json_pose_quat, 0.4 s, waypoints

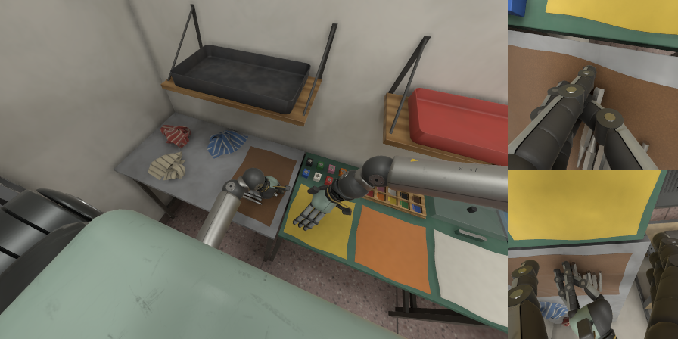R 461 -42 108, 0 34 -94, -100 0 0, 126, tips 0 -75 145, 23 74 147, 0 74 147, -23 74 147. L 519 92 26, 39 -30 -87, -92 -13 -37, 0, tips 0 -27 136, 23 -6 155, 0 -36 157, -23 -10 156. Base. Head 23 54. Camera 117 27 757, 54 23 -81, 39 -92 0
{"right": {"position": [0.461, -0.042, 0.108], "rotation": [0.125, -0.696, 0.696, 0.123], "gripper": 0.126, "thumb": [0.000, -0.075, 0.145], "index": [0.023, 0.074, 0.147], "middle": [0.000, 0.074, 0.147], "ring": [-0.023, 0.074, 0.147]}, "left": {"position": [0.519, 0.092, 0.026], "rotation": [0.027, -0.707, 0.660, -0.253], "gripper": 0.000, "thumb": [0.000, -0.027, 0.136], "index": [0.023, -0.006, 0.155], "middle": [0.000, -0.036, 0.157], "ring": [-0.023, -0.010, 0.156]}, "base": [0.000, 0.000, 0.000], "head": [0.397, 0.950]}

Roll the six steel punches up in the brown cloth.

{"right": {"position": [0.462, -0.042, 0.107], "rotation": [0.124, -0.699, 0.693, 0.123]}, "left": {"position": [0.519, 0.091, 0.015], "rotation": [0.015, -0.708, 0.660, -0.249], "thumb": [0.000, -0.036, 0.131], "index": [0.023, -0.011, 0.156], "middle": [0.000, -0.017, 0.156], "ring": [-0.023, -0.010, 0.155]}, "head": [0.395, 0.948]}
